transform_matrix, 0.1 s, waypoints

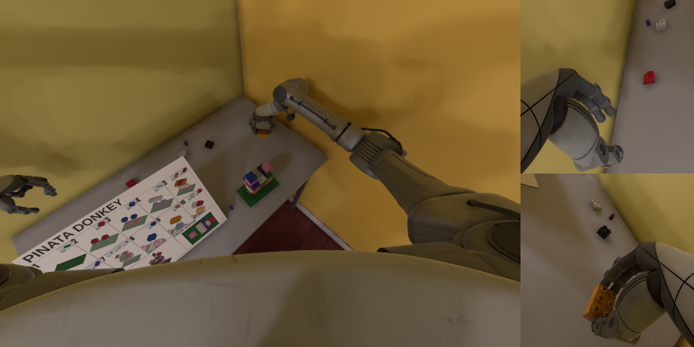R 695 -57 83, 1 0 -100, 20 98 0, 41, tips 14 22 134, 26 80 135, 7 80 135, -11 44 63. L 385 664 160, 0 0 -100, -96 27 0, 42, tips 14 -21 134, 26 -79 135, 7 -80 135, -11 -44 71. Base. Camera 121 -2 712, 49 -4 -87, -7 -100 0
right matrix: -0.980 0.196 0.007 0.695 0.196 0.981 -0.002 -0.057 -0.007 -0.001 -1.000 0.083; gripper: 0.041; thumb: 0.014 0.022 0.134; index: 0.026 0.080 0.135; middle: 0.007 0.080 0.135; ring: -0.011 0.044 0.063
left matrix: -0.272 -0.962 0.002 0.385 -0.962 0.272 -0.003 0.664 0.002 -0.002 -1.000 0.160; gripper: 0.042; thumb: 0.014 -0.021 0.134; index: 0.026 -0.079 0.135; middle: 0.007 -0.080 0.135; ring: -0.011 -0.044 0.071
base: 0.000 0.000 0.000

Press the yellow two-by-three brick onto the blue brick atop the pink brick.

right matrix: -1.000 0.018 -0.002 0.651 0.018 1.000 -0.003 -0.044 0.002 -0.003 -1.000 0.144; gripper: 0.027; thumb: 0.016 0.053 0.125; index: 0.024 0.063 0.131; middle: 0.006 0.063 0.130; ring: -0.011 0.045 0.061
left matrix: -0.276 -0.961 0.003 0.385 -0.961 0.276 -0.001 0.664 0.000 -0.003 -1.000 0.160; thumb: 0.013 -0.022 0.134; index: 0.026 -0.080 0.135
